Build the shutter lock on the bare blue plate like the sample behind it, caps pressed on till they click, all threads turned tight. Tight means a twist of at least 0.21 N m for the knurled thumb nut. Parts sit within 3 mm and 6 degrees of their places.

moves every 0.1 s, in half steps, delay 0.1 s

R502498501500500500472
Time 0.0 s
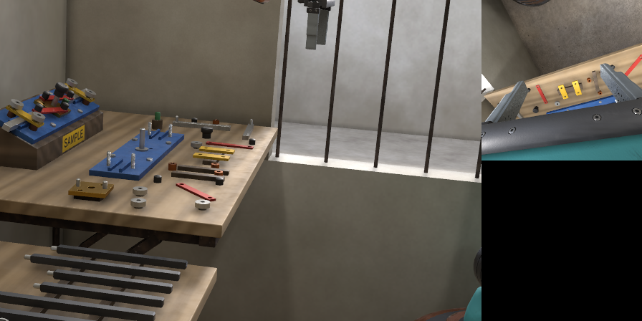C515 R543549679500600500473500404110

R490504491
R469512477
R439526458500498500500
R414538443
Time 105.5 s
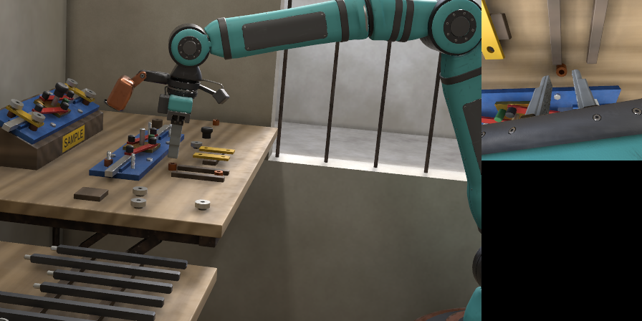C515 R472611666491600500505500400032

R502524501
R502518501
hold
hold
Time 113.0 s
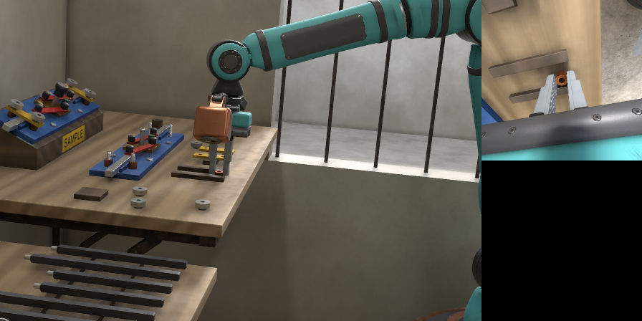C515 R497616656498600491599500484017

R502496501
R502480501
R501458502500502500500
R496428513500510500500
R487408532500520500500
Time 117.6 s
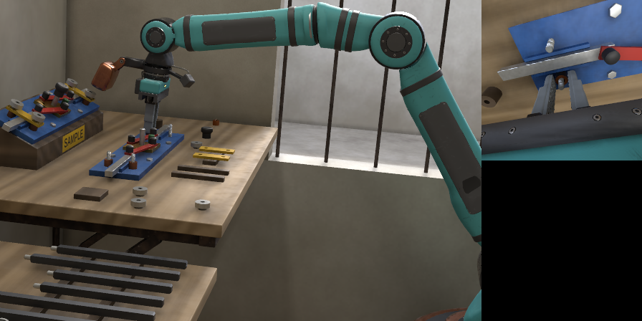C515 R452613734492600502484500401027

R502466501
R507440504
R522430525
R544440552
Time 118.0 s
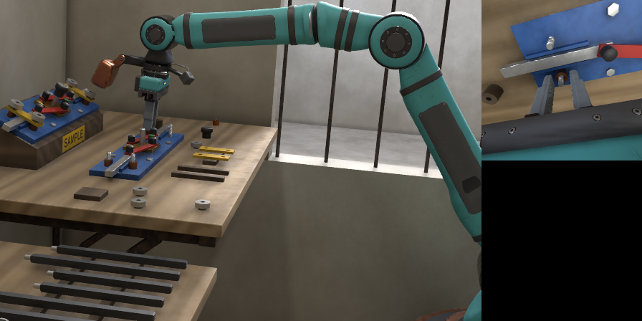C515 R452608734492600502484500401025

R564460582
R579478598500500500540
R586492609500500500540
R589496612500500500540
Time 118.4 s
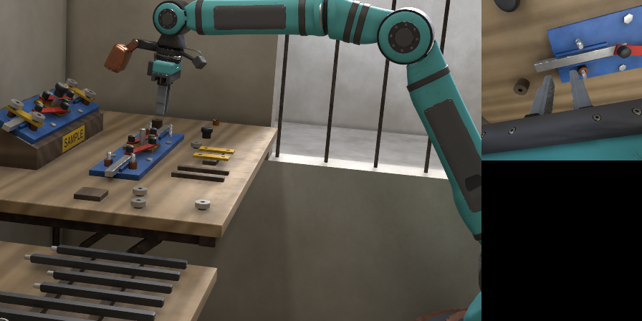C515 R462602746491600502484500401039

R589498612
R589498614
R589498612
R589498612
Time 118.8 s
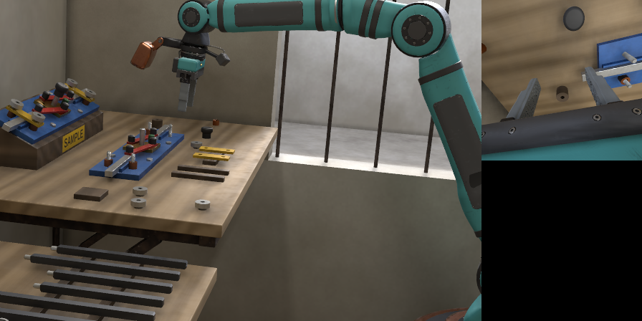C515 R475602764491600501484500401068

R587506607
R579516597
R557534572
R536542543
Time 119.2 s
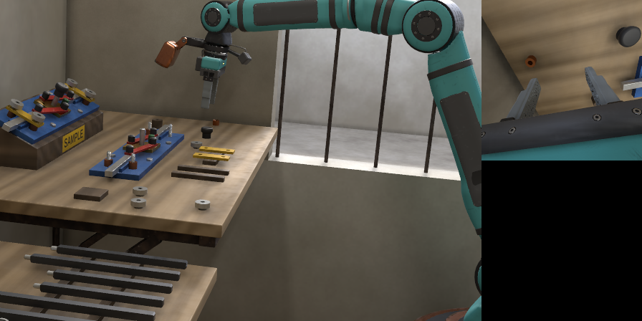C515 R489604781491600501484500401068

R517534519
hold
hold
hold
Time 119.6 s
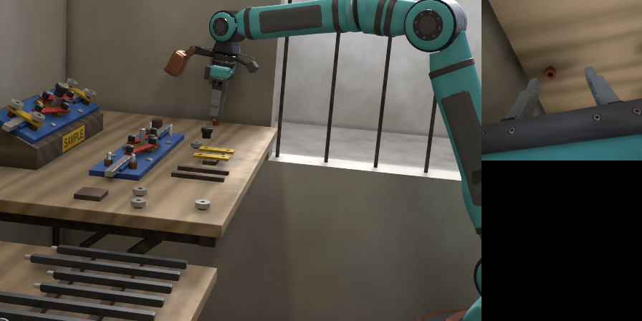C515 R492609786491600501484500401068

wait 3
R501496496
hold
R500496494
R501498496
hold
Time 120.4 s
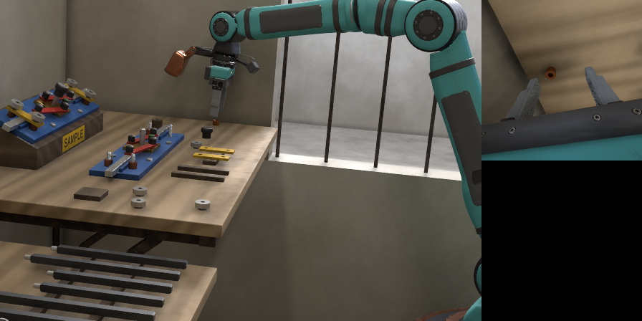C515 R492609785491600501484500401068

hold
hold
R501506498
R501518496
R501528496
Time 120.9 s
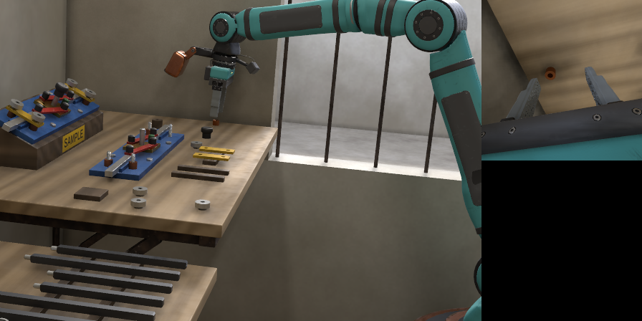C515 R492611785491600502484500401068

R501530496
R501524498
R501516498
R502510499
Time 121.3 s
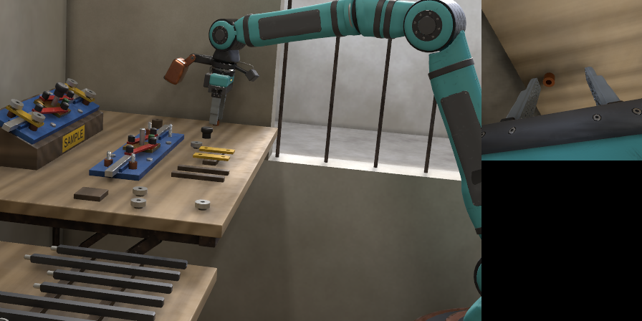C515 R492615785491600501484500401068

hold
hold
hold
R501496498500500500460
R501496498500500500460
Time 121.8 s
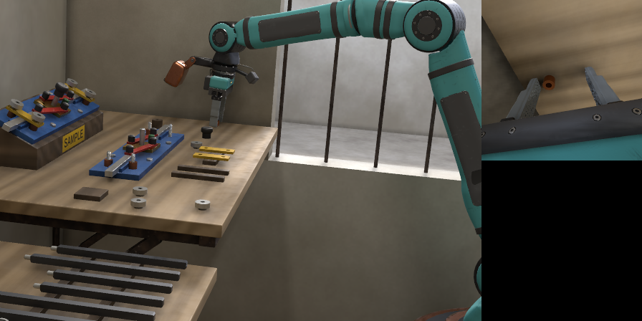C515 R492616785491600501484500401068

R501498498500500500460
R501498498500500500460
R501498498500500500475
hold
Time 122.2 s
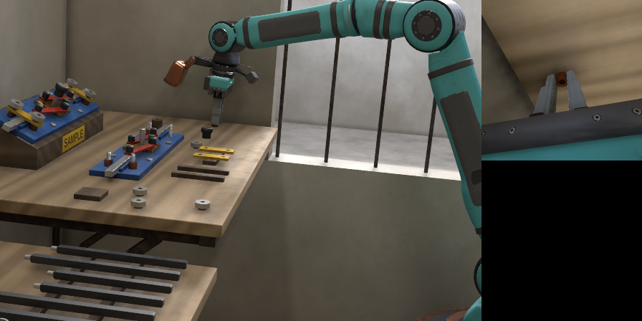C515 R492616785492600501484500401016

R501488498
R502468499
R500442492
R495418482
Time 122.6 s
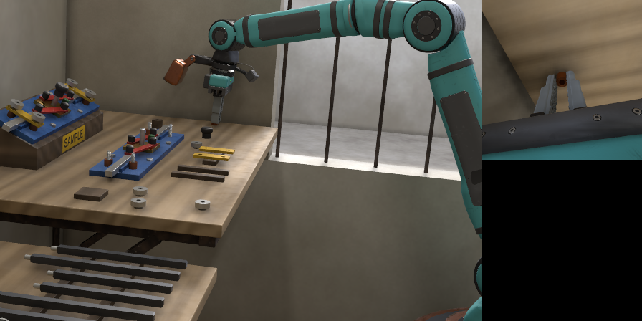C515 R492613785492600501484500401016

R481412457
R466420426
R453442400
R446466381
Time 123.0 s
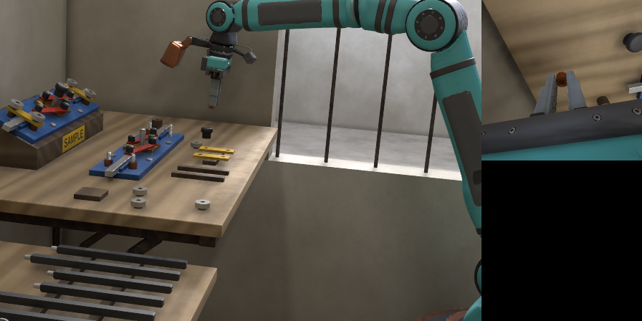C515 R487600776492600502484500401016

R441482374
R440494371
R440496371
R440498371
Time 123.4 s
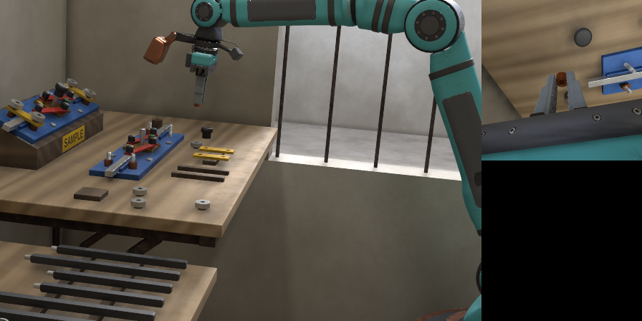C515 R478599756492600502484500401016

R441498374
R442498378
R452506397
R465520424
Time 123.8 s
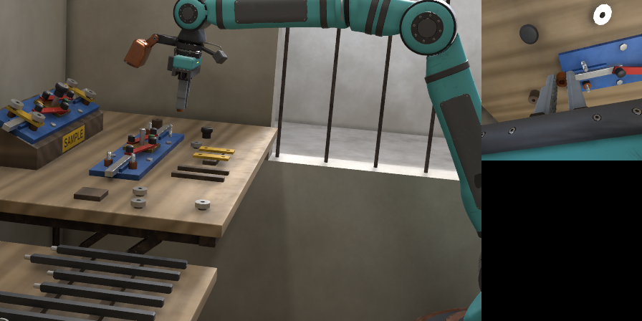C515 R468599737492600502484501401016

R479526455
R491520479
hold
hold
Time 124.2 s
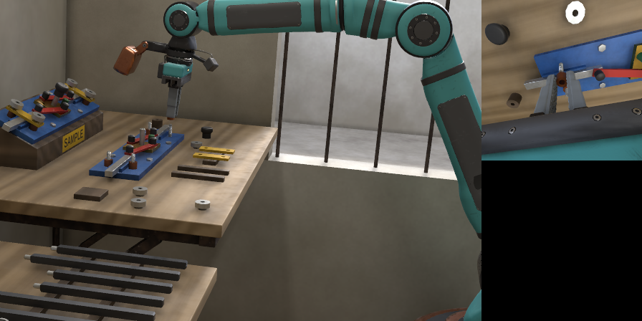C515 R465603731492600501484500401016

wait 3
R504498501
R503498503
hold
hold
R502496501
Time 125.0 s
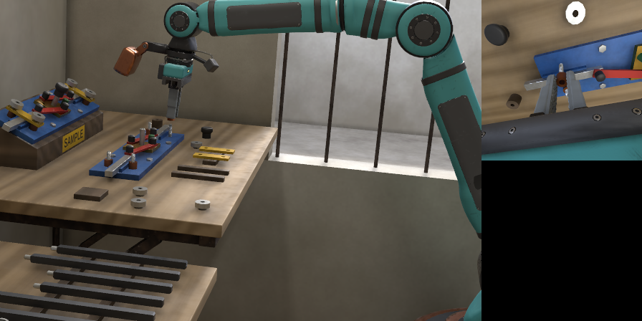C515 R466603732492600501484500401016

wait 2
R502502501
R500508500
R500514500
R500520500
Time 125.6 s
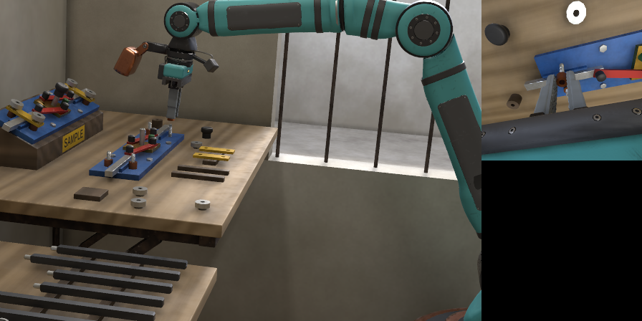C515 R466603732492600501484500401016

R502528501
R502536501
R502542501
R502540499
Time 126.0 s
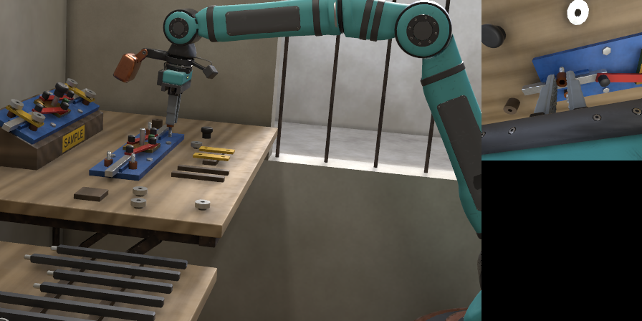C515 R466608732492600501484500401016

R502528499
hold
hold
hold
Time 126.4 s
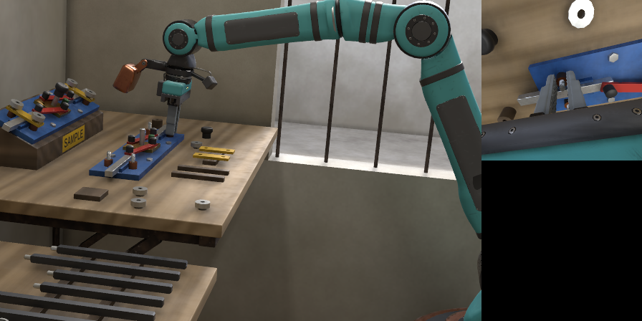C515 R466613732492600501484500401016

R502500501500500500510
R502500501500500500509
R502494501
R502466501
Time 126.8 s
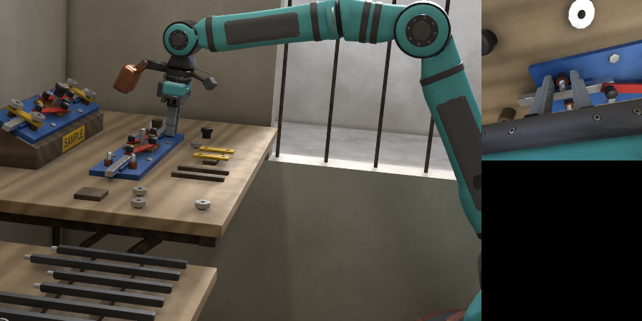C515 R466614732492600502484500401025

R505440495
R525430478
R548438455499500498500
R573460431500500494500
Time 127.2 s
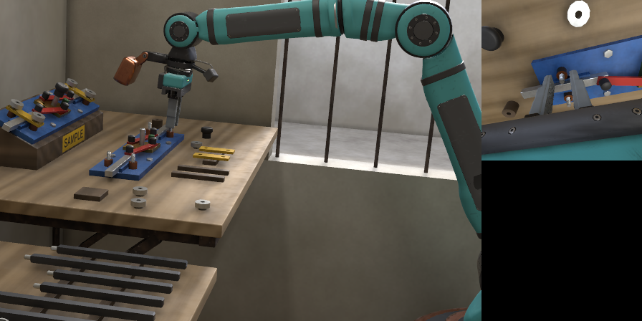C515 R467606730491600501484500401025

R587478416498500491513
R596492406498500491500
R599498405498500491500
R596508408498500491500
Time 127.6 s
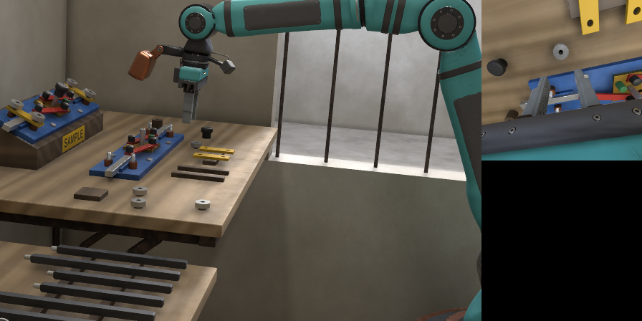C515 R480602717496600501484500401038

R587520416498500491500
R565534439
R539542463
R519534484
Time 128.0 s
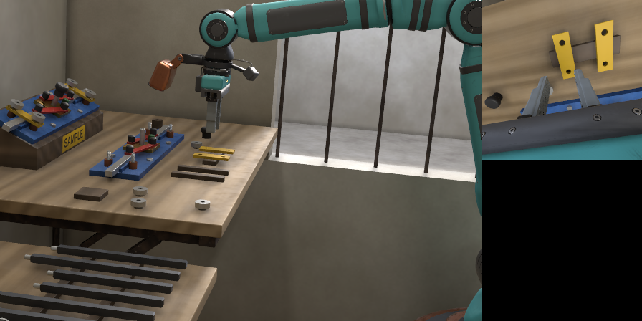C515 R493606705499600501484500401038

hold
hold
hold
hold
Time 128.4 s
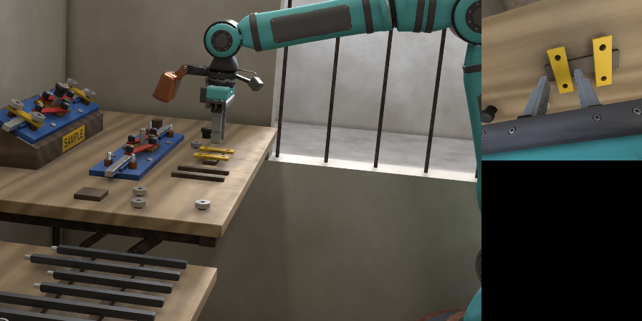C515 R495609704500600500484500401038

R500506500
R500516500
R500524500
R502526501
R502520501
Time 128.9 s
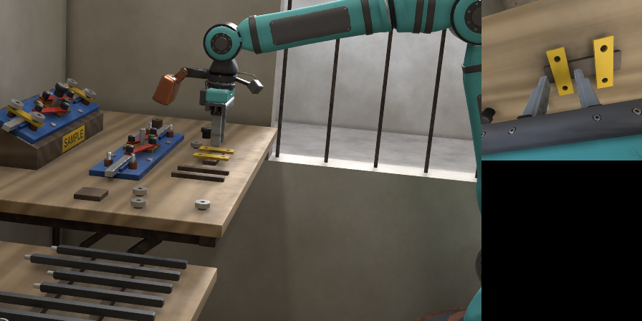C515 R494612704500600500484500401038

R502514501
R502508501
hold
hold
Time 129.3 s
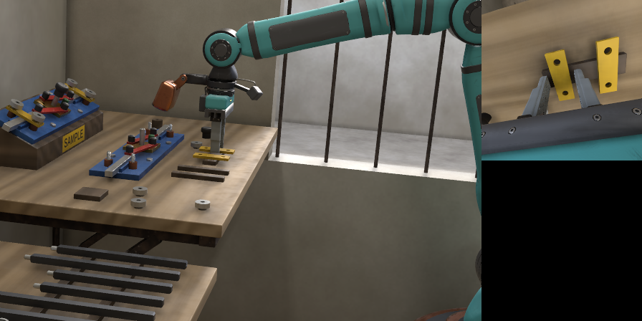C515 R494615704500600500484500401038

hold
R502498501500500500462
hold
hold
hold
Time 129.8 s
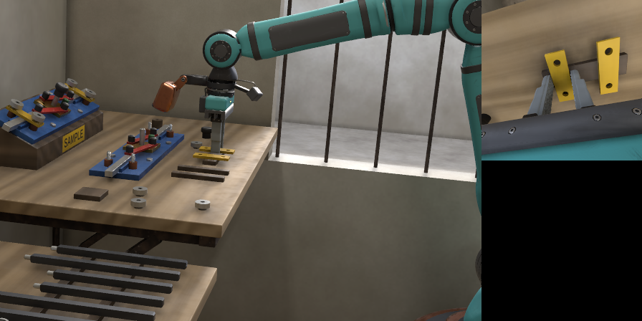C515 R494615704500600500484500401025

R502476501
R502438501
R489410511
R462406533
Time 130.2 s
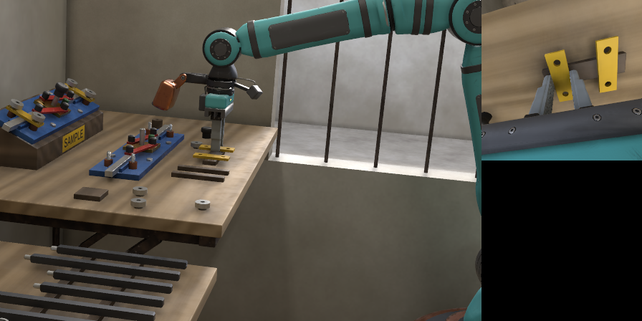C515 R494611704500600500484500401025

R432432558
R406464578
R394484589
R390494592
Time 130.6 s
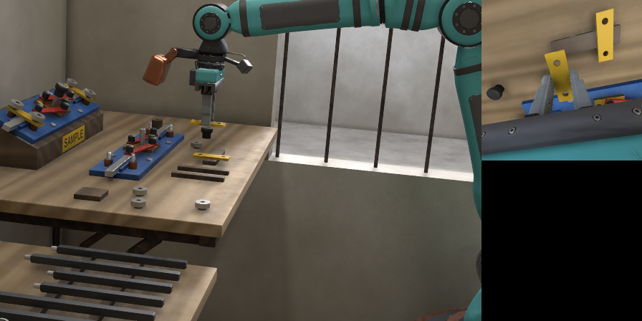C515 R484600712500600500484500401025

R391496592
R392498591
R408508578
R432522558
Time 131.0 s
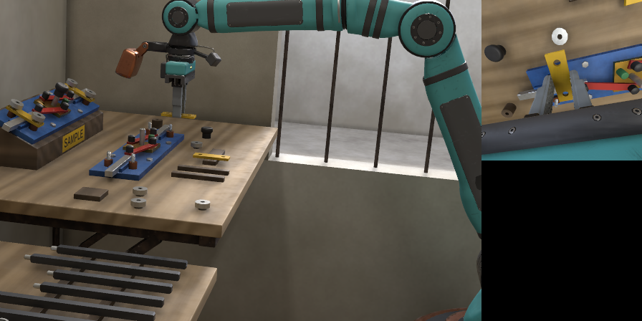C515 R466600727500600500484500401025

R462526533
R483518516
hold
hold
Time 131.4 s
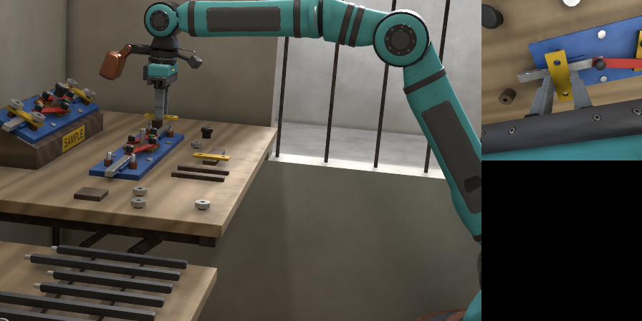C515 R459604733500600500484500401025

hold
hold
R502502501
R502508501
R502516501
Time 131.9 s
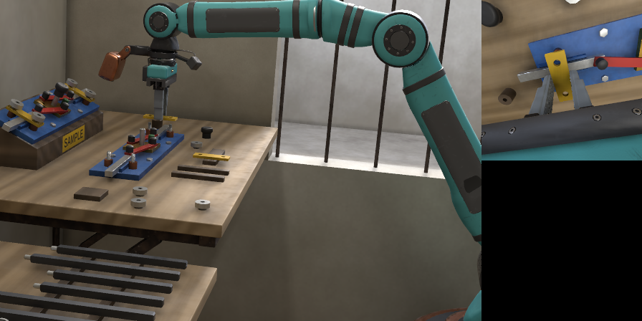C515 R459604733500600500484500401025

R502522501
R502530499
R502534501
R502526499
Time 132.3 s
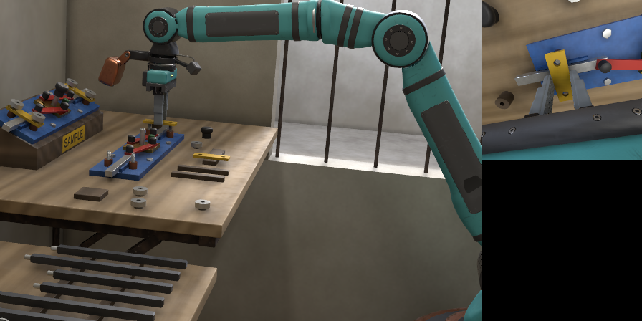C515 R459609733500600500484500401025

hold
hold
R500500500
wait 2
R502500501500500500510
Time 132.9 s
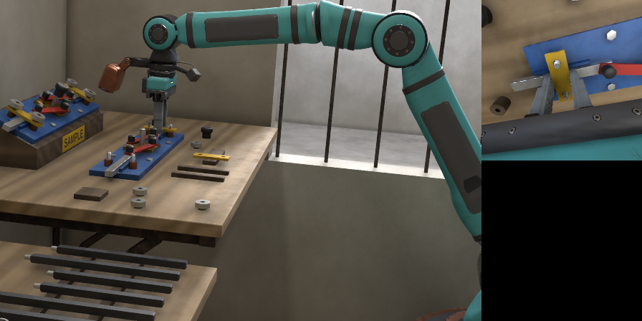C515 R459611733500600500484500401025

R502500501500500500508
hold
hold
R502486499
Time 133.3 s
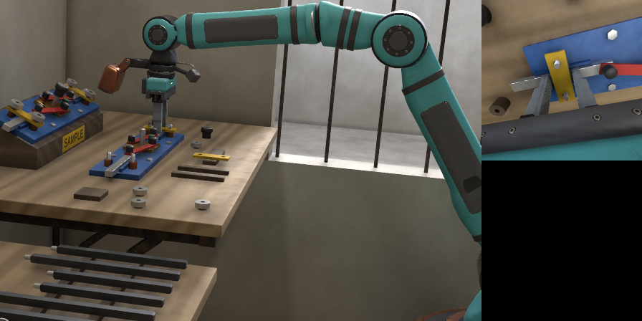C515 R459612733500600500484500401033

R502468499
R512452487
R529446462
R552456431
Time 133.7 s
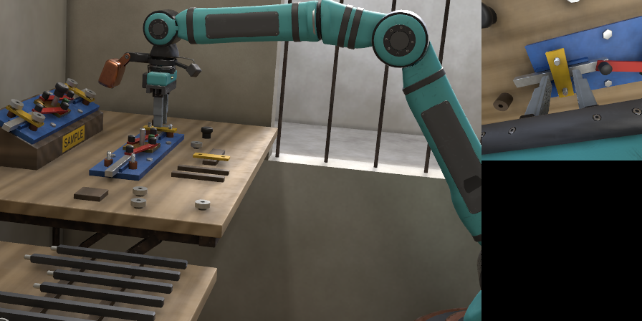C515 R460606731500600500484500401033

R570474403
R583486388499500502505
R587494381
R589496379
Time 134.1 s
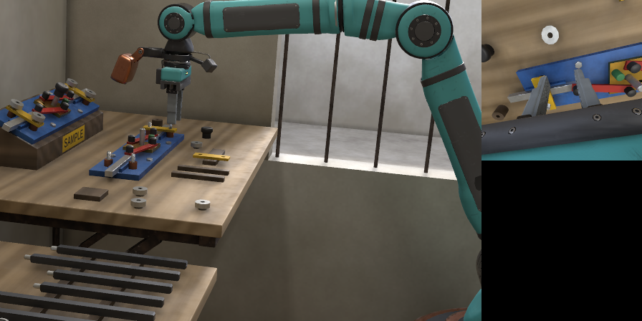C515 R471603715500600500484500401038

R589498379
R589502381
R586506385
R574518404
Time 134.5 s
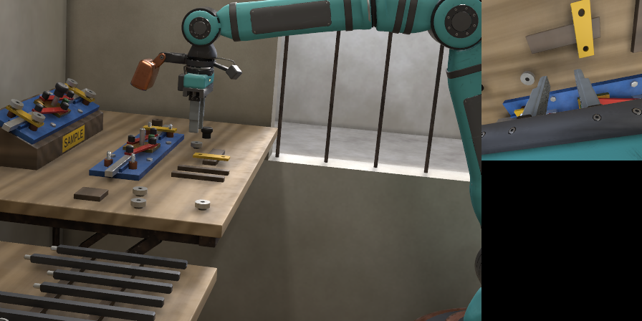C515 R485604696499600500484500401038

R552534431
R529538462
R512528485
hold
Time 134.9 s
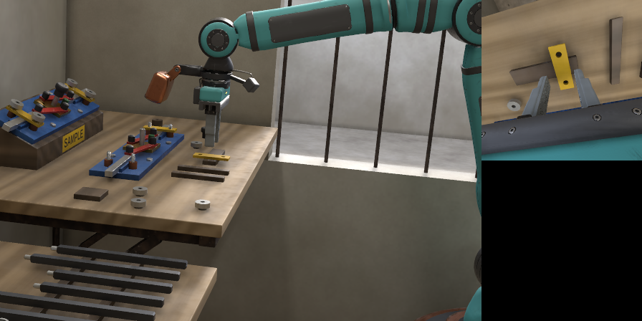C515 R492609688500600500484500401038

hold
hold
hold
R502508501
R502516501
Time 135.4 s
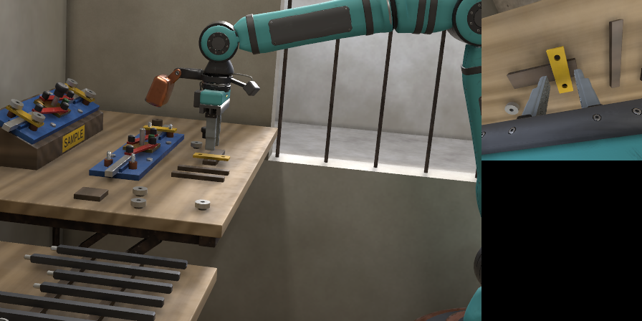C515 R492610687499600500484500401038

R504524501
R501526502
R501522502500498500500
R501516502
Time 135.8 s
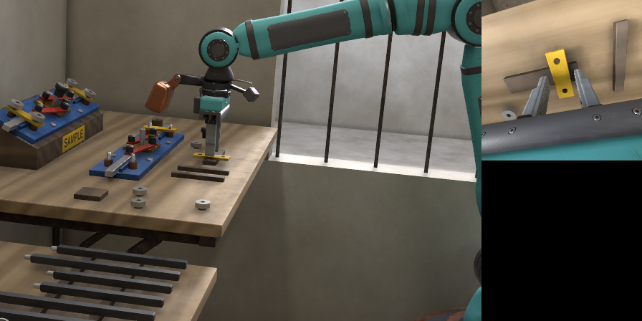C515 R492614687500600500484500401038

R502508501
R502502501500500500500
hold
R502498501500500500462
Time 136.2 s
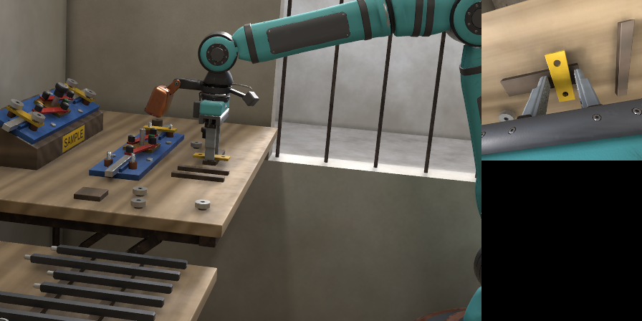C515 R492615687500600500484500401038

hold
hold
hold
R502492501
R502468501
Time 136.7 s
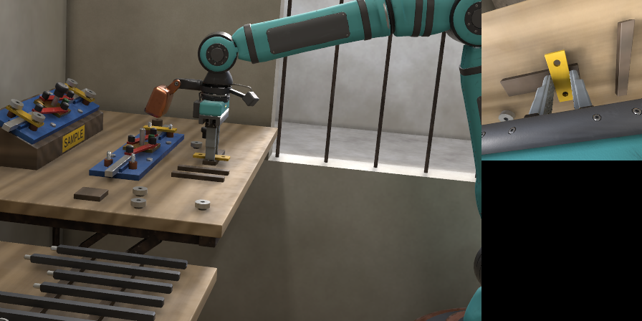C515 R492615687500600500485500401025

R499440498
R481418485
R457412467
R426434446
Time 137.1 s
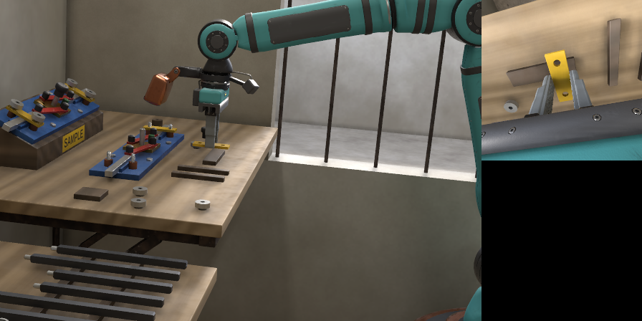C515 R489605686500600500485500401025

R401460429
R386482417
R381494411
R381496411
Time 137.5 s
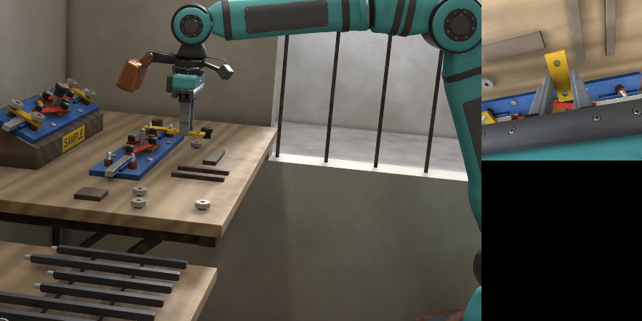C515 R473600673500600500485500401025

R381498413
R385498414
R391500420
R414512437
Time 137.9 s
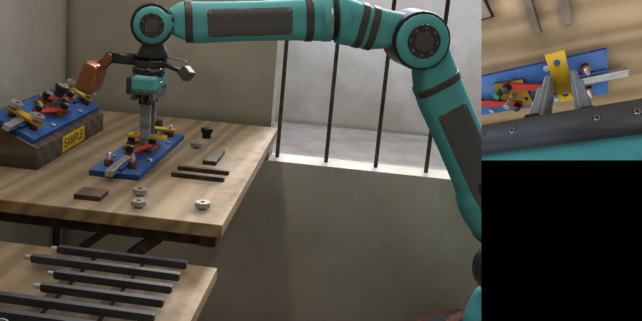C515 R454600659500600500485500401025

R441524457
R470524479
hold
hold
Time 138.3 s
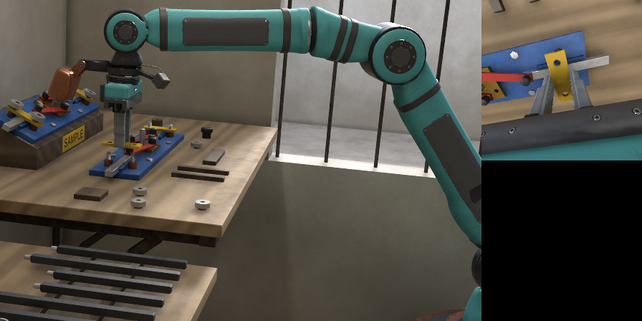C515 R446604654500600500484500401025

hold
R502502501500502500500
R500508500
R500516500
R502522501
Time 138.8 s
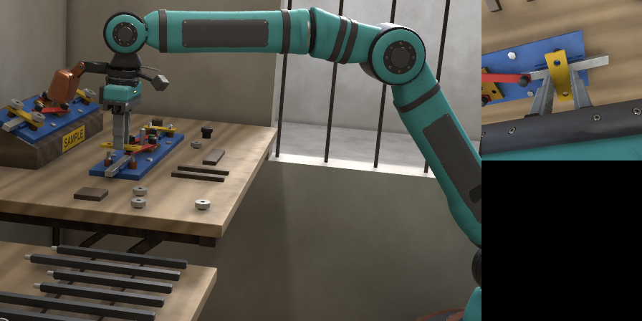C515 R446605654500600500484500401025

R502528501
R504532501
R502528501
R502514501
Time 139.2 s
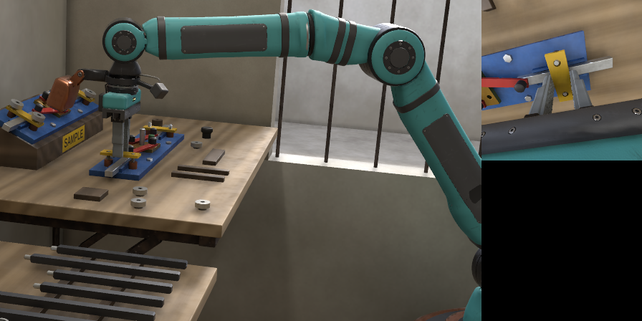C515 R446610654500600500484500401025

hold
hold
R502500501500500500510
R502500501500500500508
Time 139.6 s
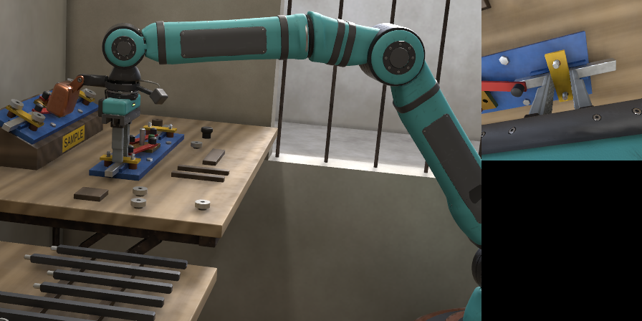C515 R446611654500600500484500401027

hold
hold
R503492503
R503478503
R505460505
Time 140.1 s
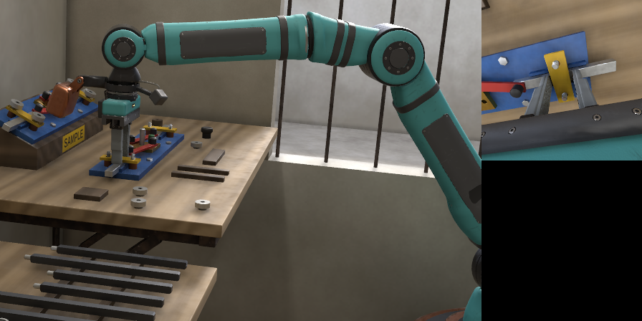C515 R446612654500600500484500401033

R516448525500492500500
R531448552500482500500
R549462584499464502500
R562478606499450502509
